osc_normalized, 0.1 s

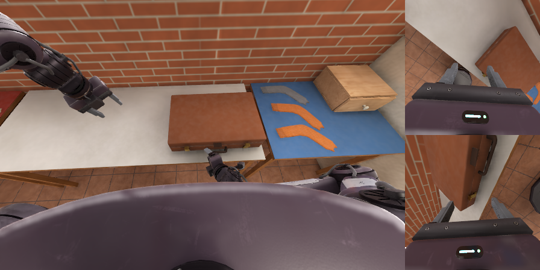R 337 -46 211, 65 27 -71, -65 -28 -71, 90. L 472 336 449, 27 -1 -96, 60 -78 18, 69. Base. Camera 120 -1 848, 48 -2 -87, -4 -100 0

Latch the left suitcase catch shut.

done
